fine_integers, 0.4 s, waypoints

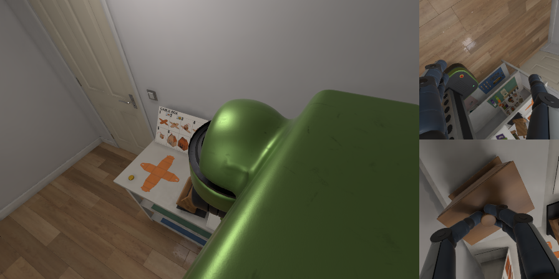R 93 -750 1016, 5 9 -99, 17 98 10, 5, tips 0 -17 144, 12 1 145, -12 9 146. L 369 591 1026, 38 -33 -86, 70 -51 50, 126, tips 0 75 145, 12 -74 147, -12 -74 147. Base. Head -67 46. Camera 64 -74 1816, 28 -64 -72, -92 -40 0
9346,-75031,101642,2678,30887,1489,544,0,-1739,14369,1152,92,14486,-1152,938,14639,36938,59149,102585,23619,11773,2708,12610,0,7514,14545,1151,-7409,14653,-1151,-7409,14653,0,0,0,-11617,8012

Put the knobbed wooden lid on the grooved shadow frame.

9300,-74907,101246,2673,30877,1496,0,0,1331,12681,1152,-1629,13541,-1152,-2149,12742,36927,59191,102571,23622,11777,2702,12610,0,7519,14542,1152,-7410,14652,-1151,-7410,14652,-19,9,0,-11609,8012
